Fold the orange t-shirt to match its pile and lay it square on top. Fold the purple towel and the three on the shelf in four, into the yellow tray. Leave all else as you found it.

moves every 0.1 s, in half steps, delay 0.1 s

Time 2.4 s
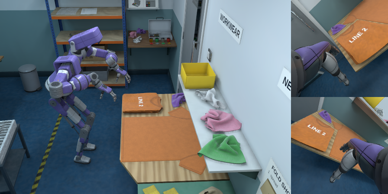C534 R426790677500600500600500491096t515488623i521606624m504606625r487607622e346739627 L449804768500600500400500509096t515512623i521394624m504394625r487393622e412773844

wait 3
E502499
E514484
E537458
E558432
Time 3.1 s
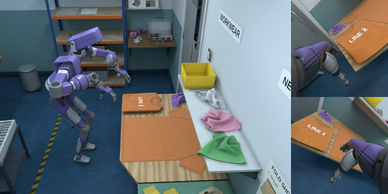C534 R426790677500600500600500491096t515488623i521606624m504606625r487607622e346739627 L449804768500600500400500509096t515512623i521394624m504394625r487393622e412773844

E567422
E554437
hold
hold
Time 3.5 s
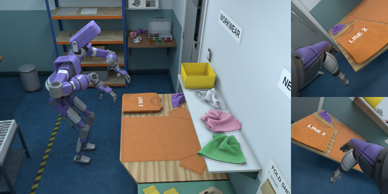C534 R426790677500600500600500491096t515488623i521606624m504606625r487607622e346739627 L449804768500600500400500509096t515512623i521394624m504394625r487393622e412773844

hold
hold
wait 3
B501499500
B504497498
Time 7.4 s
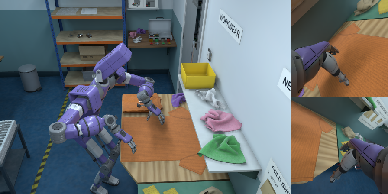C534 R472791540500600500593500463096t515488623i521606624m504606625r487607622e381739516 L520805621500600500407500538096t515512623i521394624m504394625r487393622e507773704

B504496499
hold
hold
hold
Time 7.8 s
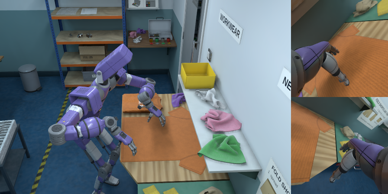C534 R473790537500600500593500462096t515488623i521606624m504606625r487607622e382739513 L521804618500600500408500538096t515512623i521394624m504394625r487393622e508773701

hold
R502502500 Lm500501500r500501500
R505506508500496500500t500506501i500494501m500494500r500494500 L503502508500498500500t500494501i500506501m500506500r500506500
R509510515500490500500t500511501i500489501m500488500r500488500 L507502515500496500500t500489501i500511501m500512500r500512500
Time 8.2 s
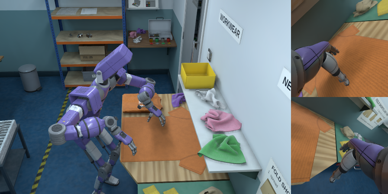C534 R473791538500600500593500462096t515488623i521606624m504606625r487607622e382739513 L521804618500600500408500538096t515512623i521394624m504394625r488393622e508773701

R514514521500488500500t500512501i500488501m500488500r500488500 L510504519500496500500t500488501i500512501m500512500r500512500
R516516523500486500500t500512500i500488500m500488500r500488500 L512504521500496500500t500487500i500512500m500512500r500512500
R516516527500486500500t500512500i500489500m500488500r500488500 L512504525500494500500t500488500i500511500m500512500r500512500
R519518530500484500500t500512500i500489500m500488500r500488500 L514504527500494500500t500488500i500511500m500512500r500512500
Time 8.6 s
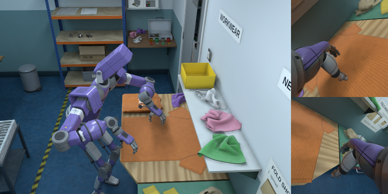C534 R476793541500600500595500470075t515502624i521591626m504592625r488593622e385753513 L523805622500600500407500536075t515498624i521409626m504408625r488408622e507772705

R519520534500482500500t500512500i500489500m500488500r500488500 L515506529500492500500t500495500i500502500m500501500r500505500
R521520534500480500500t500511500i500489500m500489500r500490500 L517506531500492500500t501482498i500509499m500504499r500504500
R521522538500478500500t500508499i500495499m500497499r500495500 L517506535500492500500t500498500i500503500m500503500
R520522540500478500500t500499500i500498500m500499500 L519506534500492500500t500491499i500507499m500506499
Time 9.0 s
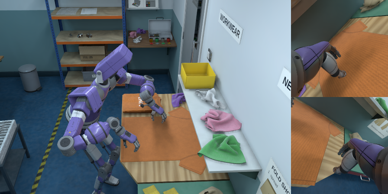C534 R479797547500600500598500480049t515515624i521578626m504579625r488579622e391764515 L526806627500600500405500531056t515488624i521417626m504416625r488418622e505771710

R520524544500478500500t500501500i500499500m500498500r500498500 L519508536500492500500t499506500i500499500m500502500
R520524548500476500500t501510498i500493499m500496499 L521508538500490500500
R519524553500474500500t500501500i500499500m500498500 L524508540500490500500t500505501
R517524555500474500500t500507499i500496499m500498500 L524508542500490500500e487480531
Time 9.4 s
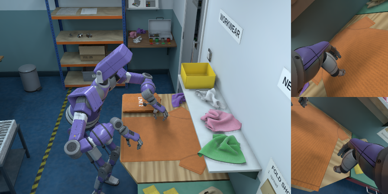C534 R484802557500600500600500499037t515521624i521572625m504574625r488574622e399773518 L530808635500600500403500525047t515484624i521422625m504421625r488420622e502769717

R515522557500474500500t499496501i500503501m500500501 L524510544500490500500
R511522559500472500500 L526510546500490500500
R507522562500470500500t500496501 L528510546500488500500
R504522564500470500500 L528510546500488500500
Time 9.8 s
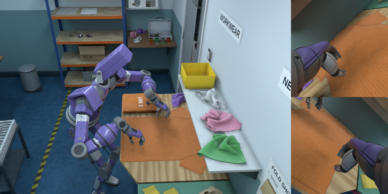C534 R487807569500600500598501518036t515522624i521573626m504573625r488574622e406781521 L535810644500600500402500517050t515485625i521421625m504421625r488420622e499765724

R500520568502468500500 L528510548500488500500
R496518575502466500500 L530510550500488500500
R495518577500466500500 L530510550500488500500
R495518581500464500500 L533510551502488498500
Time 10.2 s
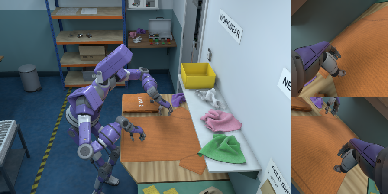C534 R487811583500600500592500540038t515520625i521573626m504573625r488574622e413787526 L541812654500600500400500509049t515485625i521421625m504421625r488420622e495763729

R495516583500464500500 L533512551502488498500
R495514585502464500500 L535512551500486500500
R496516589502464500500 L535510553500486500500
R498514589502464500500 L535512551500488500500
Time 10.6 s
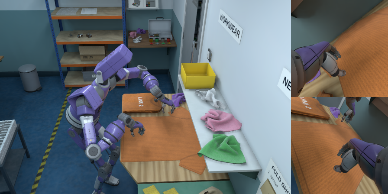C534 R486814598500600499580501560038t515520625i521573626m504573625r488574622e422793533 L547814663500600500400500501049t515485625i521421625m504421625r488420622e492760734

R495514587500466500500 L534512549500488500500
R495514587500464500500 L534512547500486500500
R495514583500464500500 L532512547500486498500e497488506
R495514579502466500500 L532512545500488498500
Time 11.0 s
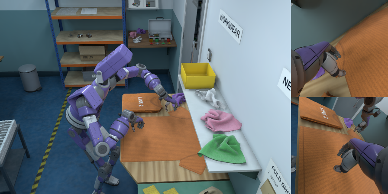C534 R485818619500600500559501580038t515520625i521573626m504573625r488574622e433797543 L556817675500600500400500490049t515485625i521421625m504421625r488420622e490758736

R492514575502470500500 L530512544500488500500
R492512573500474500500 L528514540500490500500
R488512571500478500500 L527514538500490500500
R482512568502480500500 L529512538500490500500
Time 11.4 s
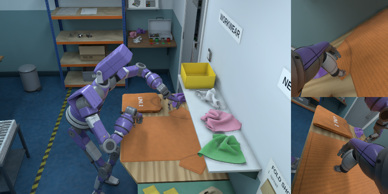C534 R484821635500600500540501592038t515520625i521573626m504573625r488574622e442799553 L562819684500600500402500482049t515485625i521421625m504421625r488420622e489757737

R477512564502480500500 L527512536500490500500
R475512560500480500500 L525512534500490498500
R475512558500480500500 L523512530500490498500
R473510557502482500500 L525512528500492500500
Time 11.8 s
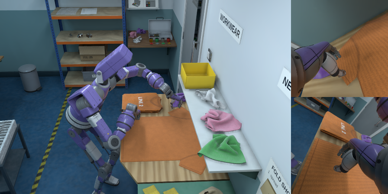C534 R480823647500600500528500596038t515520625i521573626m504573625r488574622e446801563 L567822691500600500403500476049t515485625i521421625m504421625r488420622e489757737

R470510553502482500500 L523512528502492500500
R470510549500484500500 L520512526502492500500
R472510545500484500500 L518510525500492500500
R472508543500484500500 L518510523500492500500
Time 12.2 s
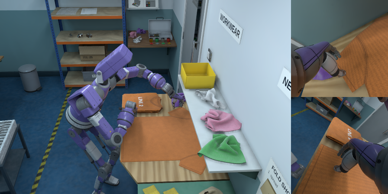C534 R475825659500600500514500599038t515520625i521573626m504573625r488574622e449802571 L572824697500600500405500470049t515485625i521421625m504421625r488420622e490759735

R473506538500486500500 L518510521500494498500
R475506536500488500500 L516510519500494498500
R477506534502488500500 L514508517500494500500
R479506530502490500500e512492517 L513508515500496500500
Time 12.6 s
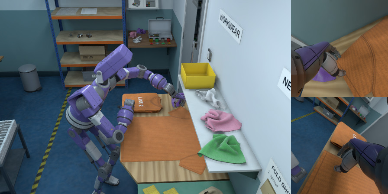C534 R468827668500600499503501600038t515520625i521573626m504573625r488574622e450803578 L576827702500600500407500464049t515485625i521421625m504421625r488420622e491760734

R480506526500490500500e519486510 L511506513500496500500
R484504521500492500500e519486510 L509506511500496500500
R489502513e509494507
L502500504
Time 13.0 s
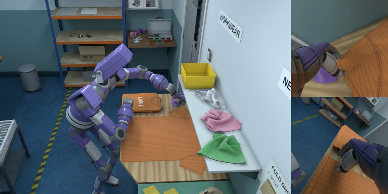C534 R464828674500600500496500600038t515520625i521573626m504573625r488574622e453801581 L578828705500600500408500462049t515485625i521421625m504421625r488420622e492761733

hold
hold
R500512500 L500510500
R500524500 L500522500
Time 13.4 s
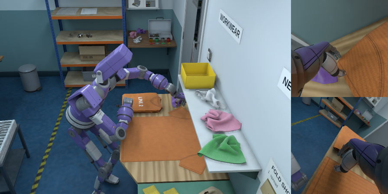C534 R464828675500600500495500600038t515520625i521573626m504573625r488574622e453801581 L579828705500600500408500461049t515485625i521421625m504421625r488420622e492761733

R500532500 L500532498
R500536500 L500536500
R500536500 L500534500
R500528500 L500526500
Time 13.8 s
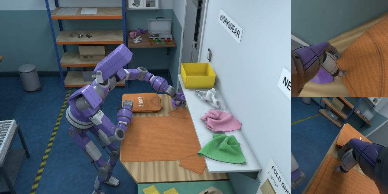C534 R464835675500600500495500600038t515520625i521573626m504573625r488574622e451802581 L579835705500600500408500461049t515485625i521421625m504421625r488420622e492764731

R500516500 L500516500
hold
Rm500501500 Lm500500501
hold
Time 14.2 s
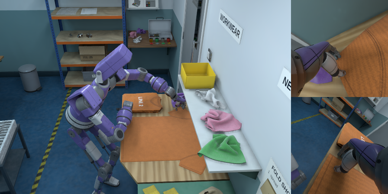C534 R463836675500600500495500600039t514519624i521573626m504573625r488574622e451803581 L579836705500600500408500461050t515486625i521421625m504421625r488420622e493765731

R502516498 L498510500
R502518498t501502500 L498514500
R502522498 L498518500i500499501
Ri500500499 Lm500499501
Lt501500500
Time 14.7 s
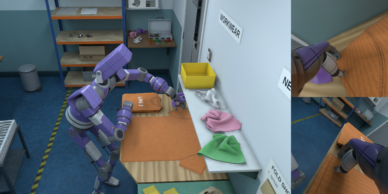C534 R463836675500600500495500600039t514519624i521573626m504573625r488574622e451803581 L579836705501600500408501461050t515486625i521421625m504421625r488420622e493765731

Lt501500499i501498500
Rt502503501 L498518500500500502500
Ri500500501
R502514498 L498512500m500498500
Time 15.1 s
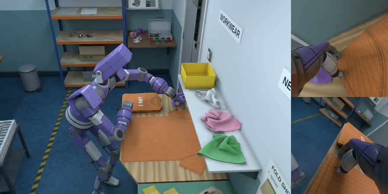C534 R463836675500600499495501600039t514519624i521573625m504573625r488574622e451803581 L579836705501600500408501461050t515486624i521421625m504421625r488420622e493765731

R502508498t502504501 L498506500
hold
R502508498t502503500 L500506500t501499501m499498501
hold
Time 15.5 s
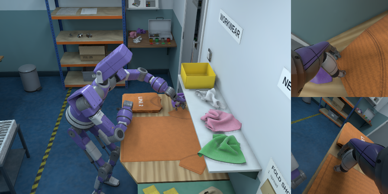C534 R464836675500600499495501600038t515520625i521573626m504574625r488574622e451803581 L579836705501600500408501461050t515486624i521421625m504421625r488420622e492765731

Li500498500
hold
Rt501507499i500495500m500497500r500496500 Lt500497500i500503500m500503500r500503500
Rt500507500i500494500m500495500r500495500 Lt500495500i500505500m500505500r500505500
Rt500502500i500493500m500495500r500495500 Li500505500m500505500r500505500
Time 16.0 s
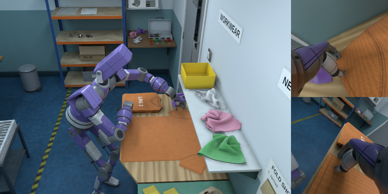C534 R464836675500600499495501600035t515521625i521571626m504572625r488571622e451803581 L579836705501600500408501461048t515485624i521422625m504421625r488421622e493765731

Ri500493500m500495500r500495500 Lt500495500i500505500m500505500r500505500
Ri500493500m500495500r500495500 Lt500496500i500505500m500505500r500505500
Ri500493500m500495500r500495500 Lt500496500i500505500m500505500r500505500
Ri500493500m500495500r500495500 Lt500495500i500505500m500505500r500505500
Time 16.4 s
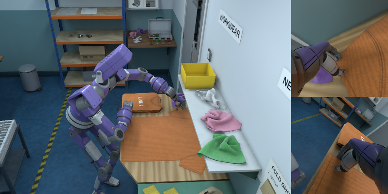C534 R464836675500600500495500600027t515522625i521562626m504565625r488565622e451803581 L579836705500600500408500461039t515481625i521427625m504428625r488428622e493765731

Ri500493500m500495500r500495500 Lt500495500i500505500m500505500r500505500
Ri500493500m500495500r500495500 Lt500495500i500505500m500505500r500505500
Ri500492499m500495500r500494500 Lt500494500i500505500m500505500r500505500
Ri500492498m500495500r500494500 Lt500494500i500505500m500505500r500505500
